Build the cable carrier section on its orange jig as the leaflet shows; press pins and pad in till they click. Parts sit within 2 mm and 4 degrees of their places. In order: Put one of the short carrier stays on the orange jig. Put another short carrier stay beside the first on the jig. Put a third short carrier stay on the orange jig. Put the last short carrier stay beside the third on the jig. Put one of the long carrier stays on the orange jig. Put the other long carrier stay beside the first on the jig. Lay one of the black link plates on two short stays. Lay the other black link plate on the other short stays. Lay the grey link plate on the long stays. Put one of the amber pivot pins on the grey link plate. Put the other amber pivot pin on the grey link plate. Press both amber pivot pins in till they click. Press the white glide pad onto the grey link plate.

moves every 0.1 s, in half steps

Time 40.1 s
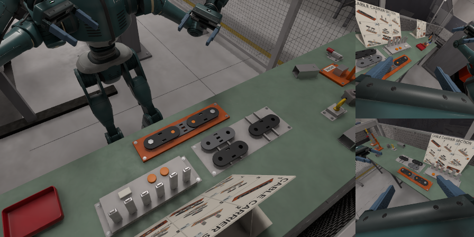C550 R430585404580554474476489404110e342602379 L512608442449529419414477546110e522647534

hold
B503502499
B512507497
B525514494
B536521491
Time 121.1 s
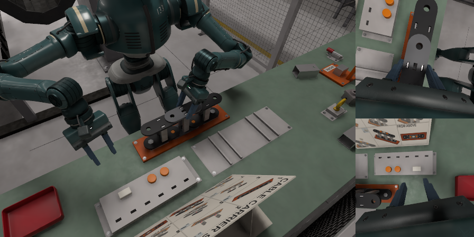C550 R446641331527592472427500431043e362604374 L502656390467592480448500585057e564638454

L500500500500500500514
hold
hold
hold
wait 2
R516510505 L503476501
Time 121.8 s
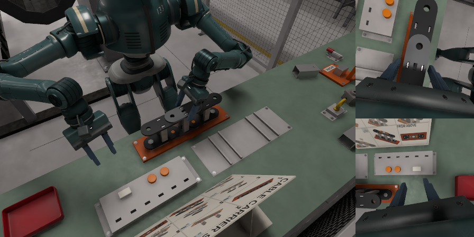C550 R446641331527592472427500431043e362604374 L503656390467592480448500585071e564638454

R536522508500502500500 L505450502
R555538514500504500500 L520428508500498500500
R567546517500506500500 L539424514500494500500e530450505
R575548520500508500500 L567448524500492500500e546452537
R577550519501508502500 L589480533501488502500e548476567
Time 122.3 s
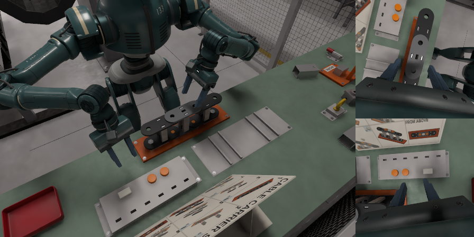C550 R461651334526592471424500435043e374609366 L511640393468592478445501583071e571627456

R577552519500508500500 L599496534501486502500
R577552519500506500500e575520475 L602502535500488500500
R575550520500506500500 L602502535500488500500
R570544518500506500500 L599504534502486499500
R548538514500504500500 L602502535502486499500
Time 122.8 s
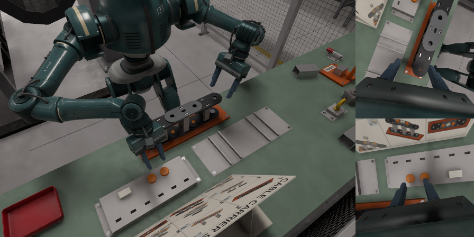C550 R482665339523593470420500440043e395615359 L539640403470592474434500575071e580625479

R521526505 L602502535500488500500
R508518503 L600502536500488500500
R505512502 L600502536502486499500
R503506501500502500500 L600502536502486499500
L596502534500488500500
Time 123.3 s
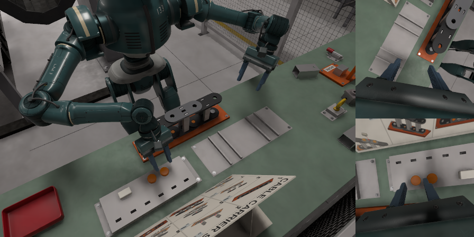C550 R486670340522592469420499440043e398618359 L565641411473592471426499567071e583621497

L576500526499490498500
L552502518499492498500
L525502510
L508500503
hold
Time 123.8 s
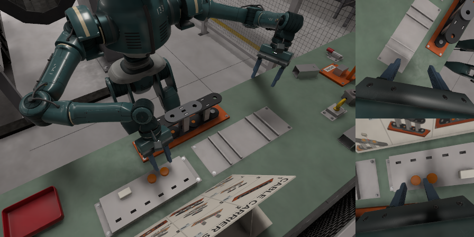C550 R486670340522592469419499441043e398618359 L580641416475592469422500562071e583619502

hold
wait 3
L497500499
hold
hold
hold
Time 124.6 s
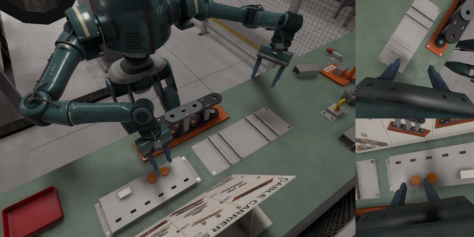C550 R486670340522592469419499441043e398618359 L579641416476592469422500562071e583619502

R505520493
R509538486
R506542490
R503534496
R500520500
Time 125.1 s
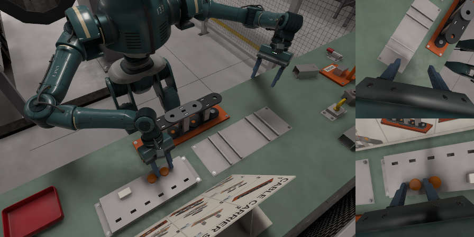C550 R487678338522593469419499441043e400621360 L579641416476592469422500562071e583619502

R500506500499500498500
R500500500
R500500500500500500477
hold
R500500500
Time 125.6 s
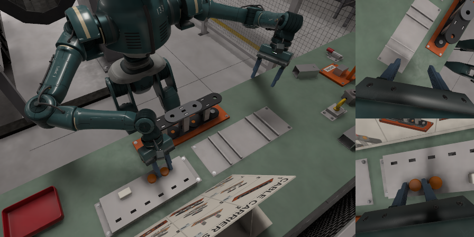C550 R487679338522592469419500441032e400622360 L579641416476592469422500562071e583619502

hold
hold
hold
R500478500
R500454500
R500436500
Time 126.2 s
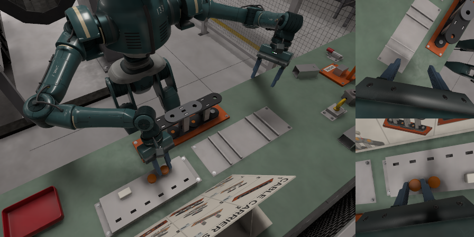C550 R487674338522592469419500441030e399620359 L579641416476592469422500562071e583619502

R502424504
R508414516500496500500e507460492
R517412532500492500500e516460492
R527428556501488502500e528468492
R537448576501486502500
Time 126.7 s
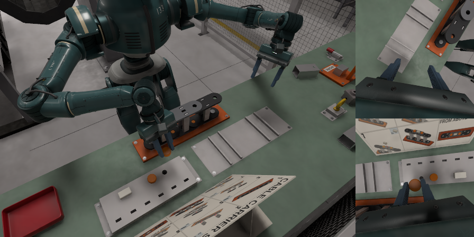C550 R490652345524592470423500436030e403611358 L579641416476592469422500562071e583619502

R543468588500484500500
R546482593500482500500
R546488593500482500500
R546490593500482500500
R544490594500482500500
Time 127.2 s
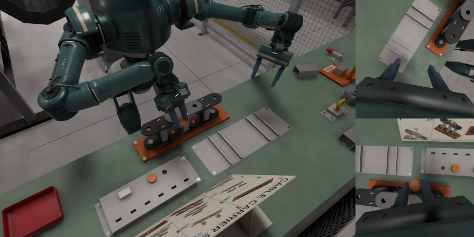C550 R502646368528592474433499426030e419609357 L579641416476592469422500562071e583619502

R546488593502482499500
R546488593502482499500
R542492586500484500500
R528504558500488500500
R513516529
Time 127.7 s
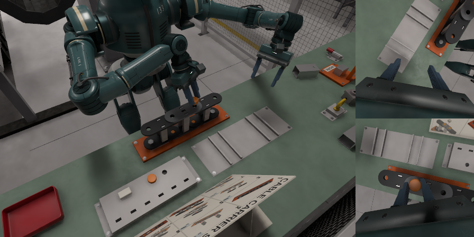C550 R514644392532592479446499416030e437608361 L580641416476592469422500562071e583619502

R506518512502498499500
R504512507500498500500
R502506504
hold
hold
hold
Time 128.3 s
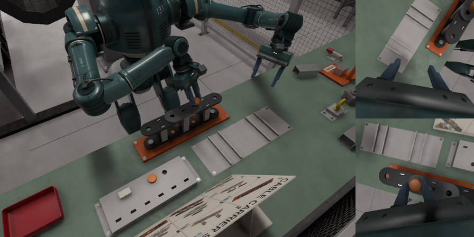C550 R516647395532592479448499415030e439609362 L579641416476592469422500562071e583619502

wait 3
R498504501
R498508501
R498512501
R500510500
R500508500
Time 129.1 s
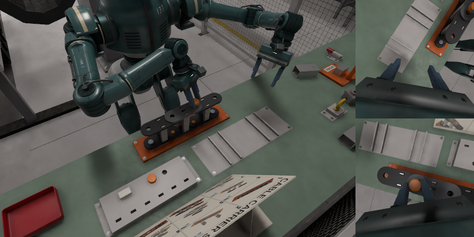C550 R515649395532592479448499415030e438610362 L579641416476592469422500562071e583619502

R500506500
hold
hold
hold
R500500500500500500515
hold
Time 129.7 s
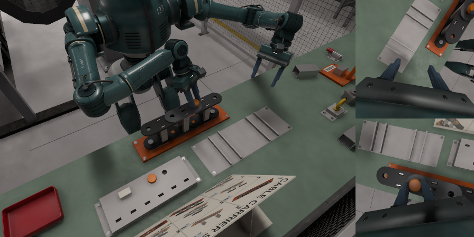C550 R515650395532592479448499415033e438611362 L579641416476592469422500562071e583619502

hold
hold
hold
hold
R496478502e502480499
R493456499
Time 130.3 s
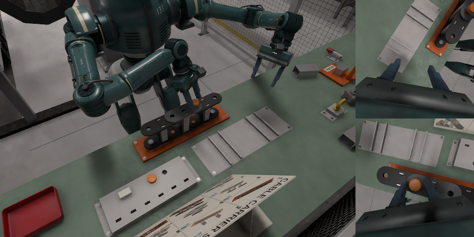C550 R515650395532592480448499415045e438609362 L579641416476592469422500562071e583619502

R480450479500504500500
R468460456500510500497
R457490434500514500500
R452522421500516500500
R449538414500518500500
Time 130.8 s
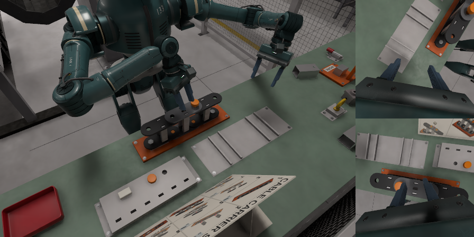C550 R506643382531592476440500420042e425607358 L579641416476592469422500562071e583619502

R447540415501518502500
R450538416500518500500
R450536416500518500500
R449536414500518500500
R450536416500518500500
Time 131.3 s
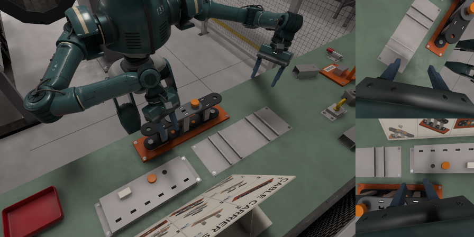C550 R491653359526593472427500432042e404612358 L579641416476592469422500562071e583619502

R450538416498518501500
R450538416498518501500
R450540416500518500500e454506510
R454542425500516500500e464504509
R470540450500510500500
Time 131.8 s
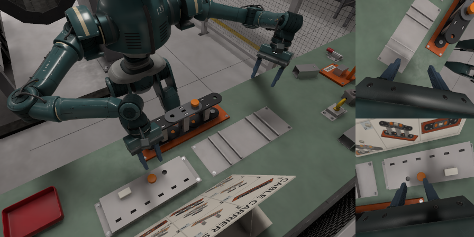C550 R477664336521593468417500445042e391615360 L579641416476592469422500562071e583619502

R487534480500504500500
R497522495
R499514498
hold
hold
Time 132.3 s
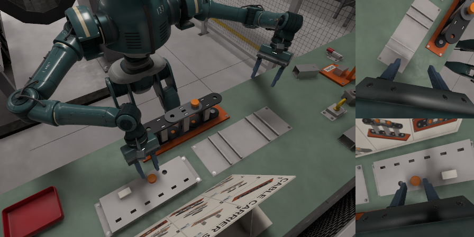C550 R475670333520593468416500446042e389617361 L579641416476592469422500562071e583619502

hold
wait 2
R503518494
R508538489500502500500
R507542492
R504532498
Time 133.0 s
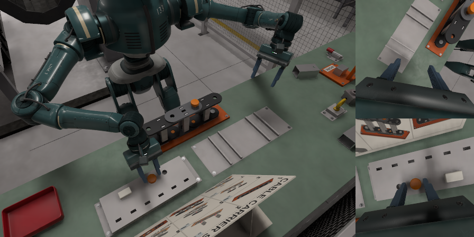C550 R476676331520593468415500447042e391619361 L579641416476592469422500562071e583619502

R500518500
hold
hold
R500500500500500500478
hold
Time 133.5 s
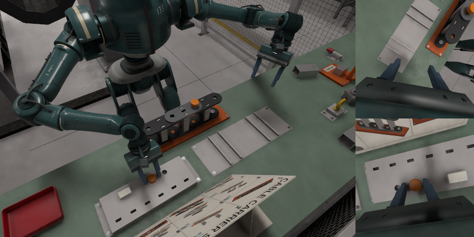C550 R476679331520593468415499447038e391620361 L579641416476592469422500562071e583619502

hold
hold
hold
hold
R500478500
R500454500
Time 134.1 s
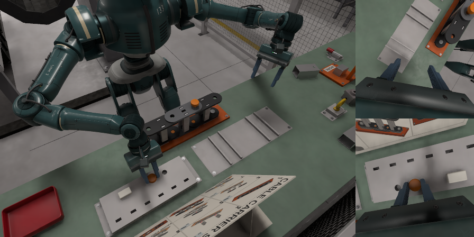C550 R476677331520593468415499447030e391620361 L579641416476592469422500562071e583619502

R500434500
R499422503
R505412518498496501500
R512410537498492501500e507458492
R522426561500490500500e516466492
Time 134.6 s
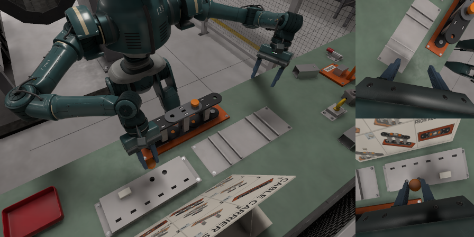C550 R477655336521592467417499445030e391611360 L579641416476592469422500562071e583619502

R529448582501486502500
R533468593500482500500
R533482598502482499500
R534486602502482499500
R534486602500482500500
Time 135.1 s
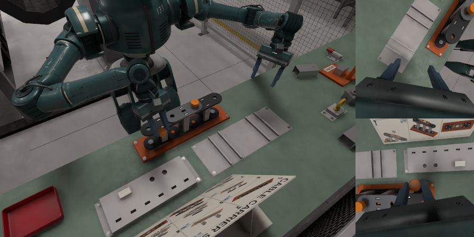C550 R487646361526592471426500432030e401608357 L579641416476592469422500562071e583619502

R534486602500482500500
R533488593501484502500
R522502565503488501500
R510516533502494499500
R505518513
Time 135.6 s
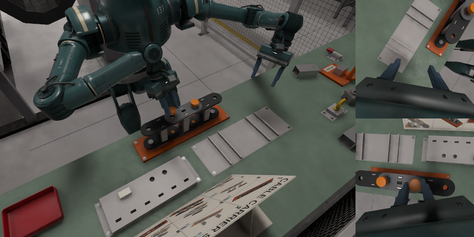C550 R494645381529592475435499424030e414609357 L580641416476592469422500562071e583619502

R504512507500498500500
R502506504
hold
hold
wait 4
R498506501
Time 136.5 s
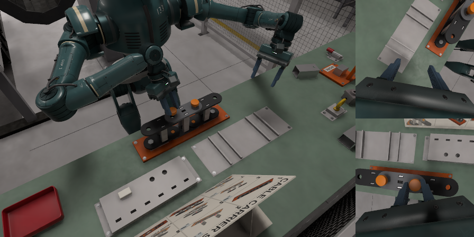C550 R494647382529592475436499423030e415609357 L579641416476592469422500562071e583619502

R496512502e498498501
R498512501
R500510500
R500508500
R500504500
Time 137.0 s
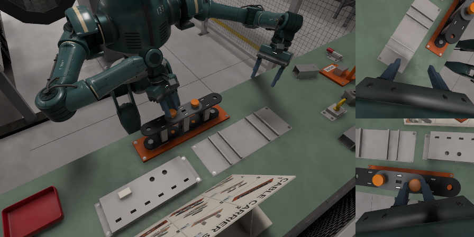C550 R494650382529592475436499423030e414610357 L579641416476592469422500562071e583619502

R500502500
hold
hold
R500500500500500500516
hold
hold
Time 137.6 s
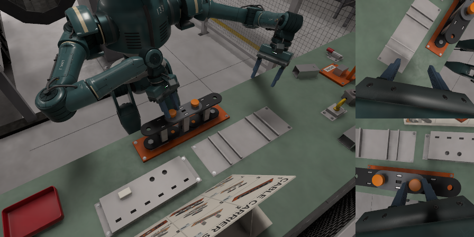C550 R494650382529592475436499423043e414610357 L579641416476592469422500562071e583619502

hold
hold
hold
R503476501
R504456503504504503540
R513470507512512510540
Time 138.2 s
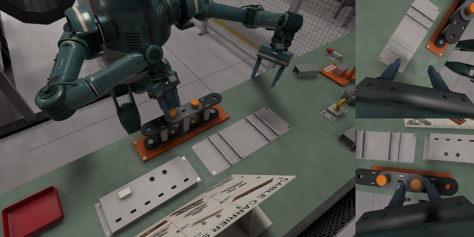C550 R494645382528593476435500424052e416608357 L579641416476592469422500562071e583619502

R523494513517520516538
R526504516521524519500
R527506518522524520500
R525506518522522520500e554492513
R525506518521522519500e547478512
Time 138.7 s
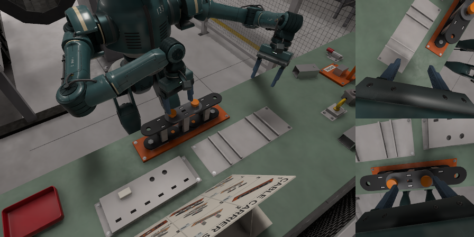C550 R501645387508599491421501439090e431606359 L579641416476592469422500562071e583619502

R518504513515518512500e529478508
R511502508509510509500e519494506
R506500503505506504500
R504502503504504503500
hold
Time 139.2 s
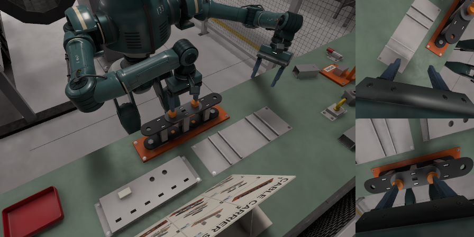C550 R504646389499600500415499448090e436604361 L579641416476592469422500562071e583619502

hold
hold
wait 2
R501508502
R499516503499498498500
R497518504
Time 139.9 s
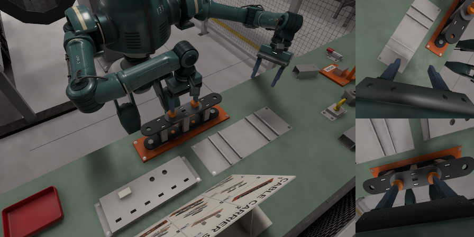C550 R504647389499600500415499448090e436605361 L579641416476592469422500562071e583619502

R498514501
R500514500
R500516500
R500520500
R500526500
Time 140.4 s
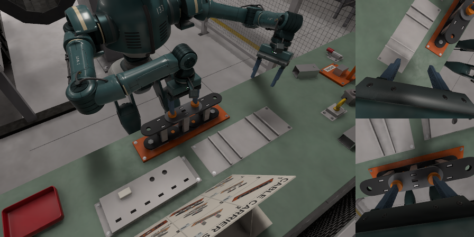C550 R504650390500600499415500447090e435606361 L579641416476592469422500562071e583619502

R500526500
R500532500
R499536498
R497540499
R498538501
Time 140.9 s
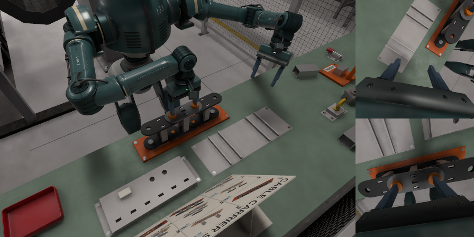C550 R504652390501600499415500447090e435607361 L579641416476592469422500562071e583619502

R500538500
hold
hold
R500524500
R500508500
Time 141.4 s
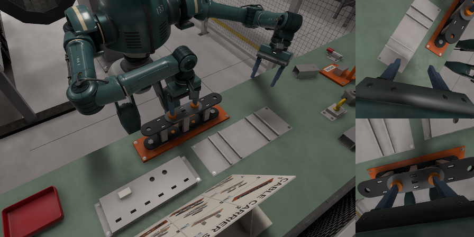C550 R504652390500600499415499447090e435607361 L579641416476592469422500562071e583619502

R500484500
R500462500
R500452500
R500462500e500468500 Le500500500
R500480500e500476500
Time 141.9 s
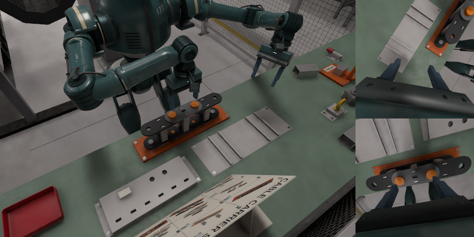C550 R504643390500600499415500447090e436602361 L579641416476592469422500562071e583619502

R500494500e497490499
hold
hold
hold
R494488489499494498500
R486480478500488496460
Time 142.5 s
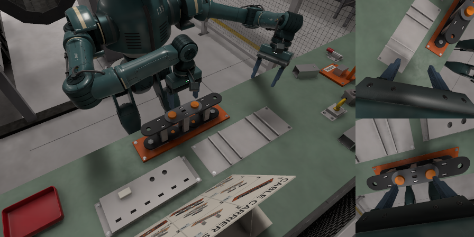C550 R504642390500600500415500447090e435600361 L579641416476592469422500562071e583619502

R475490461499478494460
R465510450498470492460
R462518443498466492460
R461518441498464492500
R461518441497464490500
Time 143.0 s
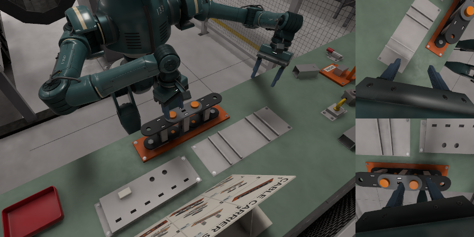C550 R495643377507600499432504427055e419603357 L579641416476592469422500562071e583619502

R461518441497464490500
R461518441499464489500
R462516443499466489500
R459516442497466490500
R460518444497464490500
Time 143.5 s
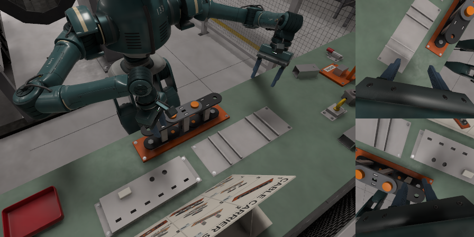C550 R483648359518598502464508407038e399608358 L579641416476592469422500562071e583619502

R462518443497464490500
R461518441497464490500
R462516443498464492500
R460518444498464492500
R459518442497466490500
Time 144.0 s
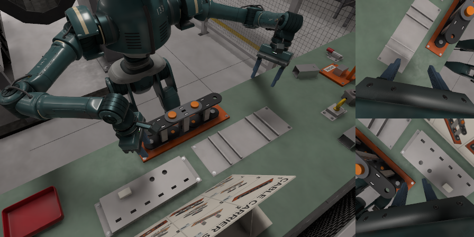C550 R473652345524597507494509401038e387611361 L579641416476592469422500562071e583619502

R459516442497466490500
R462516443497464490500
R462518443497464490500
R460516444497464490500
R457520443497464490500
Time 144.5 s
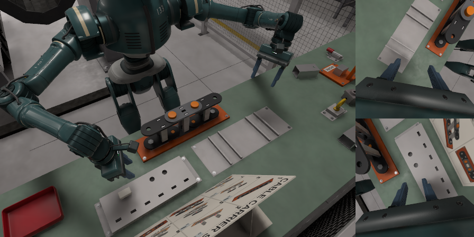C550 R460657328530594515532505405038e382613363 L579641416476592469422500562071e583619502

R460530444497466490500
R465540450496468493500
R480542470498480496500
R492538488499492498500
R498528496
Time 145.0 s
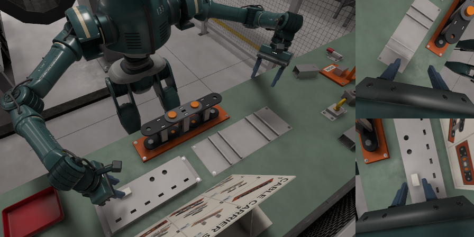C550 R453667318532592521552502415038e385616362 L579641416476592469422500562071e583619502

R499516498
hold
R500502500
hold
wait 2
R505520506499500498500
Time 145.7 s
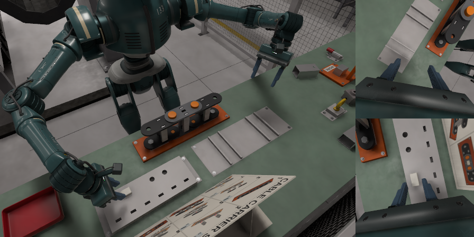C550 R452669318532592521552501415038e385617363 L579641416476592469422500562071e583619502

R513540511
R509544509
R504536503498498501500e503506501
R500520500
R500504500
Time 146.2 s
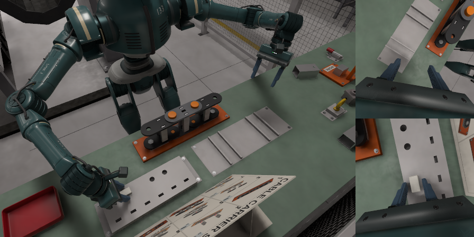C550 R454678319532593520553500415038e385620363 L579641416476592469422500562071e583619502

hold
R500500500500500500474
hold
hold
hold
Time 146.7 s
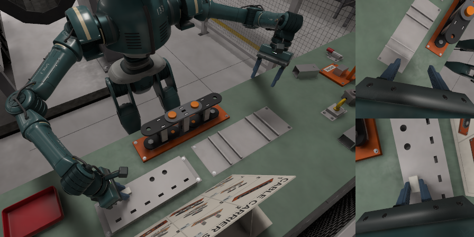C550 R454678319532593520553500415023e385620363 L579641416476592469422500562071e583619502

hold
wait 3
R500486500
R500470500
R499448498
R500430500
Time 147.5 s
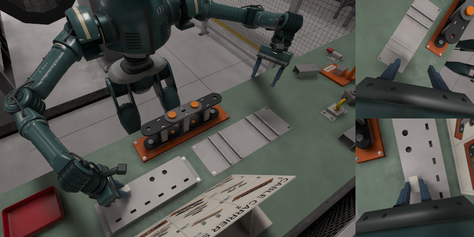C550 R454672319532593520553500415023e385618363 L579641416476592469422500562071e583619502

R504414507
R512408519
R526416536
R537434555
R547456570
